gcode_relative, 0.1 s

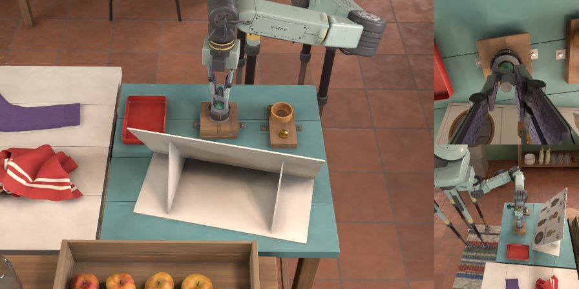R 577 -318 142, 0 0 -100, 28 96 0, 21. Camera 1653 -476 1225, -63 9 -77, 12 99 1

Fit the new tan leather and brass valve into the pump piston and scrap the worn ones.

G91 G1 X-0.1 Y0.0 Z0.0 A0.0 B-0.1 C-2.3 S21.5
